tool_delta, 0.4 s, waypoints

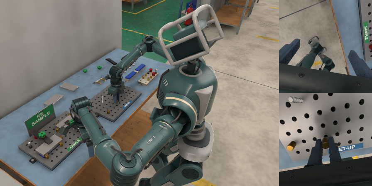R -101 879 1093, 0 100 0, 51 -1 86, 15. L -187 746 629, 0 100 0, -46 0 89, 110. Base. Camera 941, 3 60 80, 100 -5 0

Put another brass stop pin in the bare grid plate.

R499501501500500500485 L500500500500500500500 B500500500
